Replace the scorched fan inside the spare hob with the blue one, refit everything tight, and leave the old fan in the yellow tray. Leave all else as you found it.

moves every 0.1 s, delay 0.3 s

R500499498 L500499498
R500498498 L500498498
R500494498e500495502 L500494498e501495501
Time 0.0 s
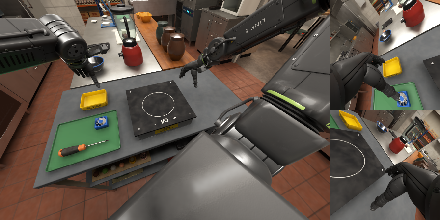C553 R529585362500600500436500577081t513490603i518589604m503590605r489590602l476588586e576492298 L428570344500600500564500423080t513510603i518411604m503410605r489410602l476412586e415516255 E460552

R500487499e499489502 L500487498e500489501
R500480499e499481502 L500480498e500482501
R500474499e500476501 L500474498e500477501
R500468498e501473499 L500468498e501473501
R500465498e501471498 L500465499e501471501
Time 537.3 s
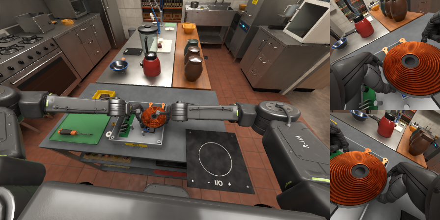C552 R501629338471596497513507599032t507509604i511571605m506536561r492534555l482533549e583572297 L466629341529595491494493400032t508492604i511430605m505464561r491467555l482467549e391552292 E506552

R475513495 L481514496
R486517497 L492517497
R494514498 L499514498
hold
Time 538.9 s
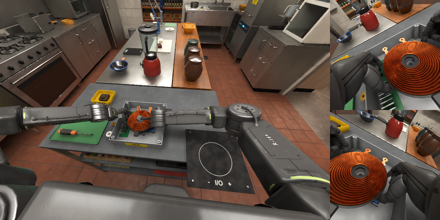C552 R482637336470595497514508599032t507509604i511571605m506536561r492534555l482533549e566579300 L448636340528596491494492401032t508492604i511430605m505464561r491467555l482467549e382555280 E506552

L504498498
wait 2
R499500498 L504500498
R498501498 L504501498500501499500
R498503498 L504503498
R498504499 L504504498
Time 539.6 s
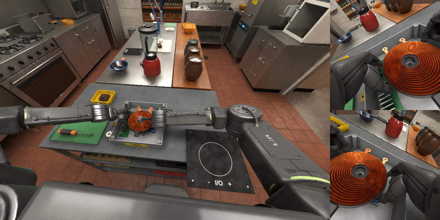C552 R483637336469595497514508599032t507509604i511571605m506536561r492534555l482533549e566579300 L448637340527596491493493400032t508492604i511430605m505464561r491467555l482467549e383555280 E506552

R499504499 L504504498
R499504499 L504504499500500499500
R499504498 L504504499
R498505498 L504505498
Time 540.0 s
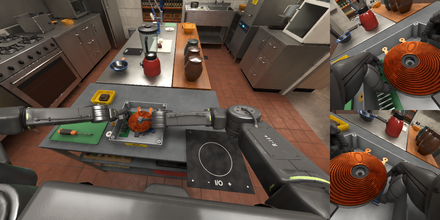C552 R483638336469595497514508599032t507509604i511571605m506536561r492534555l482533549e566580300 L448638340527596491493493401032t508492604i511430605m505464561r491467555l482467549e383555281 E506552

R498505498 L504505498
R498505499 L504505498
R499504499 L504504498
R499504498 L504504498
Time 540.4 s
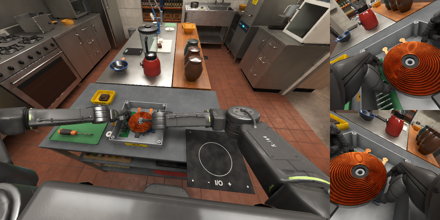C552 R483640336469595497514508599032t507509604i511571605m506536561r492534555l482533549e566581299 L448640340528596491493492401032t508492604i511430605m505464561r491467555l482467549e383556281 E506552

hold
hold
hold
R498500499 L504499499
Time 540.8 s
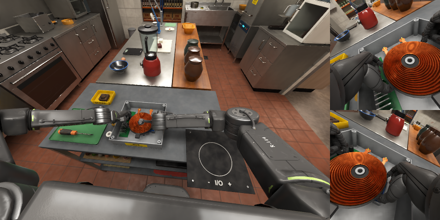C552 R483642336469595497514508599032t507509604i511571605m506536561r492534555l482533549e566582299 L448642340528596491493492401032t508492604i511430605m505464561r491467555l482467549e384557282 E506551

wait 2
R504499498e502496501 L498498499r500499499
R509497497t505500501i502500500 L493497500t505500501i501500501
R513491497t505497501i502503500m500500501 L490491500t505503501i501497501m500500501r500500501l500500501
R514484497t503495500i501505500r500500501l501500501 L489483500t503504500i500494500e493496488
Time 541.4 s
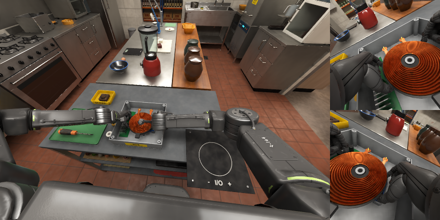C552 R483643336469595497514508599032t507509604i511571605m506536561r492534555l482533549e566582299 L448642340528596491493492401032t508492604i511430605m505464561r491467555l482467549e384558282 E506552

R511473498t501495500 L492472499t501504500
R507464498m500500501 L494463499
R505457499e507473508 L497457499
R504456499e504462511 L498457499
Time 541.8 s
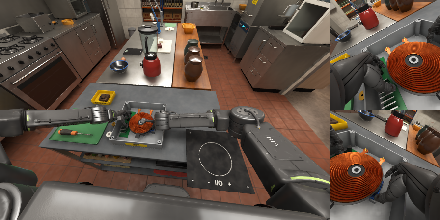C552 R486640336469595497513508599037t512506605i513574605m505536562r492534555l482533550e569581299 L445640340528595491493492401037t513495605i512426606m505464562r491466555l482467550e382557280 E506551

R503467499 L500467499
hold
hold
hold
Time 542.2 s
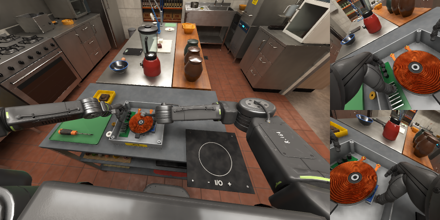C552 R487627336469595497514507599040t512503605i513575605m505536562r492534555l483533550e572573301 L443627340528596491493493401040t513497605i512425605m505464562r491466556l482467550e379553274 E506552

hold
hold
hold
hold
R502499499 L502499498
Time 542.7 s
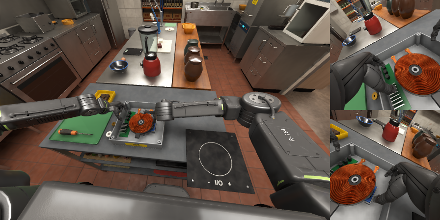C552 R487624336469595497513508599040t512503605i513575605m505536562r492534555l483533550e572568302 L443624340528595491493493401040t513497605i512425605m505464562r491466556l482467550e378552273 E506551

R503499499
hold
hold
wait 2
Li501499500m500500501
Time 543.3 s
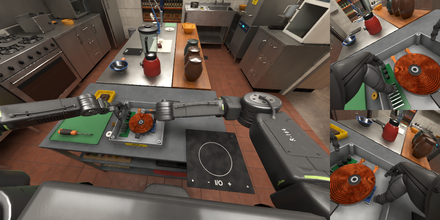C552 R488624336469595497513508599040t512503605i513575605m505536562r492534555l483533550e573568302 L444624340528595491493493401040t513497605i512425605m505464562r491466556l482467550e378552272 E506551

Lt500503500i502496500m500499510
Lt500508500i505491500m499491528
Lt500512499i506488499m499468540
Lt500511498i506490499m500448532
Lm501457517
Lt500503499m501473502
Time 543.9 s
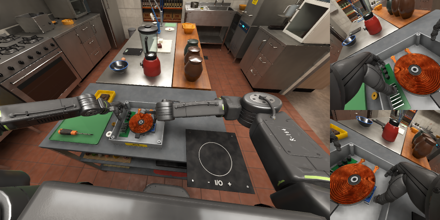C552 R488624336469595497513508599040t512503605i513575605m505536562r492534555l483533550e573568302 L444624340528595491493492401049t513502605i515418605m504461581r491466556l482467550e378552272 E506552

Lm501491499
hold
hold
R515497490501497502500 L486501512502501506500t500492501i500503501m500503500
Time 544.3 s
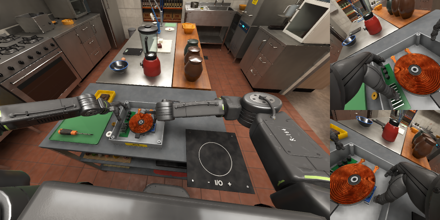C552 R488624336469595497513508599040t512503605i513575605m505536562r492534555l483533550e573568302 L444624340528595491493492401080t513511603i520410604m505413606r491466556l482467550e378552273 E506552

R529494481502495503500 L470503526504502511500t500486501i500508501m500509500
R540492474503493505500e550495482 L458504537505502515500t500484501i500511501m500513500
R545491471504493506500e556494476 L454505541506502517500t500486500i500512500m500512500
R545491470504492507500 L454508540506502517500t500488500i500511500m500512500
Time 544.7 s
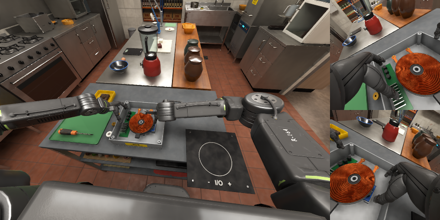C552 R490623334468595497512507599040t512503605i513575605m505536562r492534555l483533550e574568302 L442624342526596492493493401080t513507604i520412605m505412605r491466556l482467550e379552273 E506552

R545491470503492506500 L457513536506503516500t500493500i500512500m500512500
R545491470503492506500 L469525526505502512500i500501500m500501500
R543491472503493506500 L481534515t500497500i500499500m500499500r500500499
R532493479502495505500 L492529506t500499500i500503500m500503500r501500500
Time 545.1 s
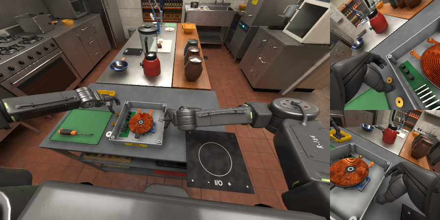C552 R503621326462593498504503600040t512503605i513575605m505536562r492534555l483533550e591567295 L426627355509600497491498400050t513490604i520427605m505428605r491466556l482467550e380551276 E506551

L497518501i500502500m500503500r500500499
L499507500l500500499
R502499498500499500500 Li500502500m500502500r499500500l500499500
Lt500499500i500501500m500501500
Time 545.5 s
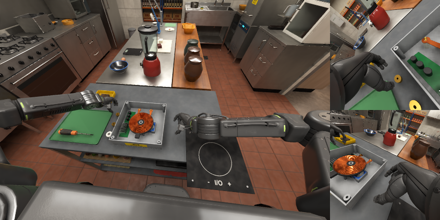C552 R515618318457590499497500600040t512503605i513575605m505536562r492534555l483533550e607566282 L419636361501600500489500401043t513487604i520430606m505431605r492466555l482467550e383554281 E506551

hold
L501501499i500502500m500501500r500500501e502497504
Re499497502 L502513499i500501500r501500500l501501500
L503526500i500502500
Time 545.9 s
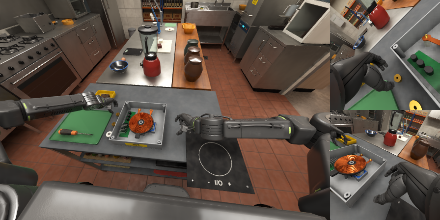C552 R516618317457590498495500600040t512503605i513575605m505536562r492534555l483533550e609566280 L419637361501600500489500401041t513487604i520432606m505434605r491466555l482467550e383555282 E506551

L502533500
L502532500
L501527499
L501522499500500501500
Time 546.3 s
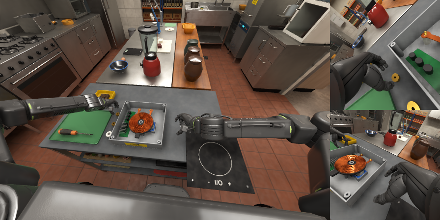C552 R516618318457590498495500600040t512503605i513575605m505536562r492534555l483533550e609565281 L420642362500600500489500401040t513486604i520434606m505434605r492466555l482467550e384555284 E506552

L501515499
hold
L501502499500500500500
hold
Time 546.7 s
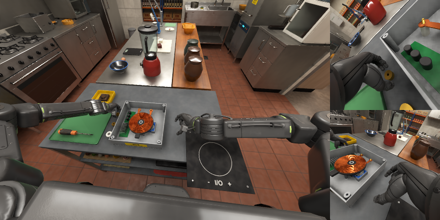C552 R516618317457590498495500600040t512503605i513575605m505536562r492534555l483533550e609564281 L420651362500600500489500401039t513486604i520434606m505434605r492466555l483468550e387560287 E506551

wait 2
Lt500498500i500503500m500503500
Lt500492500i500509500m500508500
Lt500489500i500513500m500512500
Lt500489500i500509500m500511500
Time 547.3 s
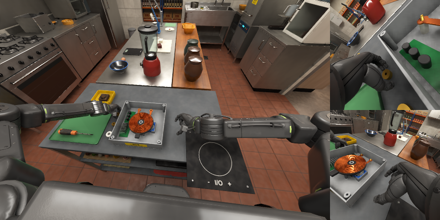C552 R516618317457590498495500600040t512503605i513575605m505536562r492534555l483533550e609564281 L420652362500600500489500401039t513486604i520434606m505434605r492466555l483468550e388561287 E506552

Lt500495499i499503499m500503499
Lt501488497i499505498m500505498r499500498l500499499
Lt502480493i498509497m500508496l500500498
Li499510497m500509496r500500497
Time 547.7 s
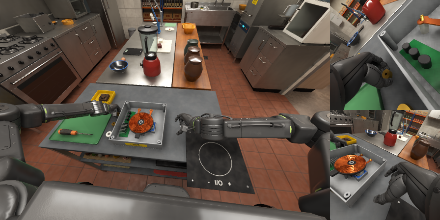C552 R516618317457590498495500600040t512503605i513575605m505536562r492534555l483533550e609564281 L420652362500600500489500401020t513478605i520445606m505445606r492466555l483468550e388561287 E506551

Lt502480493i499512497m499511496l501500498
Lr500500498l501500498
Lt501481493r500500498
Li498510497r500500498l500500498
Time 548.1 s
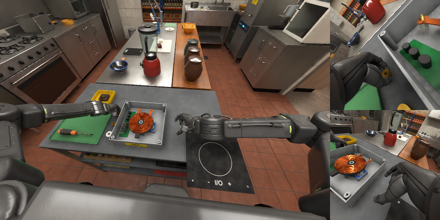C552 R516618317457590498495500600040t512503605i513575605m505536562r492534555l483533550e609564281 L420652362500600500489500401017t513475604i520446605m506445605r492467553l482467548e388561287 E506551

hold
Lr500500498l500500498
hold
L501496499
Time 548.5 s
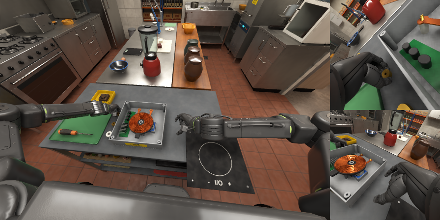C552 R516618317457590498495500600040t512503605i513575605m505536562r492534555l483533550e609564281 L420652362500600500489500401016t513475604i521447605m504445605r492467550l482467546e388561287 E506552

L501480499r500499499l500499499
L500461499
L501447499
L502443498500499500500
L508449498500493500500r499499499l500499499
L516459500500485500500
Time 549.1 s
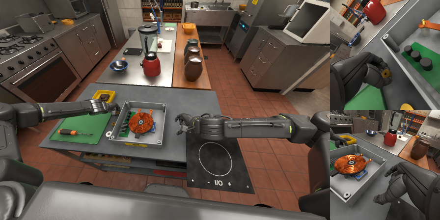C552 R516618317457590498495500600040t512503605i513575605m505536562r492534555l483533550e609564280 L420647362500600500489500401016t513475604i520447605m504445605r492466549l482466544e386559286 E506551

L526473501500473500500
R501500499 L534485503500464500500
L539493504500458500500r500499499
L542496504501455500500e540502547
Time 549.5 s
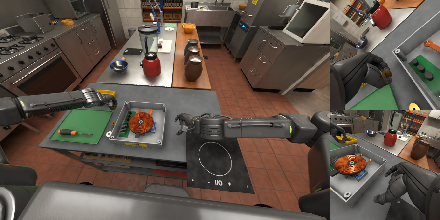C552 R516618318457590498495500600040t512503605i513575605m505536562r492534555l483533550e609564281 L422631362500600500496500400016t513475604i520447605m504445605r491465548l482465543e383553282 E506552

L543498504501454501500e549499550
L544499503500454501500e559491553
Re500499500 L544499503500454501500e569484551
L543500503500454501500e579473547
